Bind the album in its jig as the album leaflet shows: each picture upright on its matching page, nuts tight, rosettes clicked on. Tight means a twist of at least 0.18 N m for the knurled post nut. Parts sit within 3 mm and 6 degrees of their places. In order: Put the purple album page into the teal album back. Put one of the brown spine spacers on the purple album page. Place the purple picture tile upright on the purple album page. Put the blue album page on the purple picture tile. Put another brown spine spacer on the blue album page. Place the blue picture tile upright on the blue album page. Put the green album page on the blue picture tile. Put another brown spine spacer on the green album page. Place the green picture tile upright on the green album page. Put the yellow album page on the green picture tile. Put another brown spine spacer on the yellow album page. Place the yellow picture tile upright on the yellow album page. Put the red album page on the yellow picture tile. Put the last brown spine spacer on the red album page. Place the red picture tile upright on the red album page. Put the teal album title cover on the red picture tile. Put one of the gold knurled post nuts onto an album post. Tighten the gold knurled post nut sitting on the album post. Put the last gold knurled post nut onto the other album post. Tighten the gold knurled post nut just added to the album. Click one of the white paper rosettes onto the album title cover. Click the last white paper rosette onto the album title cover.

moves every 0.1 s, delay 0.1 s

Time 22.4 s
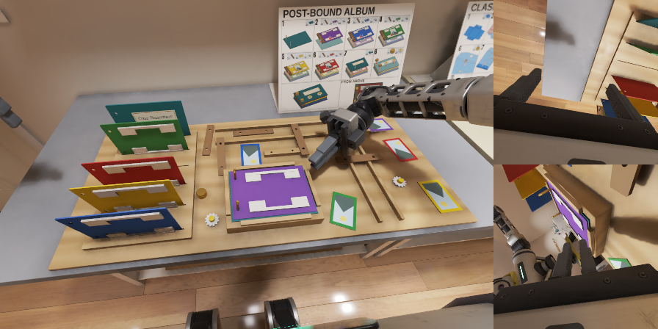C552 R539596325429534438540592505014e597538301 L380566323500600500599500511110e375521252 E493552

R504488500
R501496500
hold
hold
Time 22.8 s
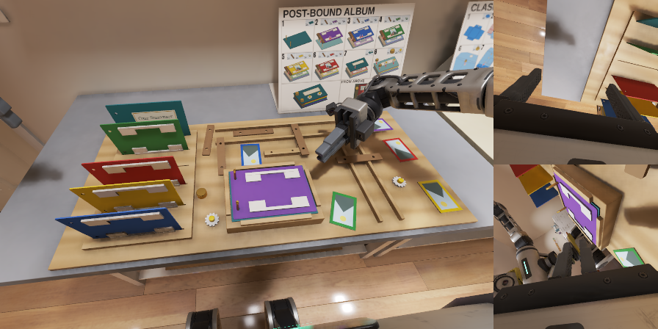C552 R541591325429534438540592505014e599535300 L380566323500600500599500511110e375521252 E493552

hold
Re502505498
Re505512495
Re506515493
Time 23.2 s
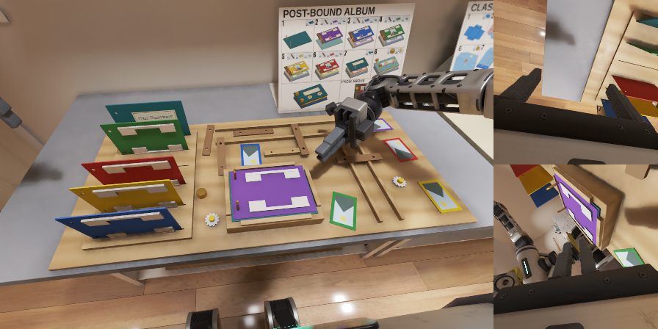C552 R541590325429534438539592505014e599536300 L380566323500600500599500511110e375521252 E493552

Re504515495
Re504515494
Re504515493
Re502516494
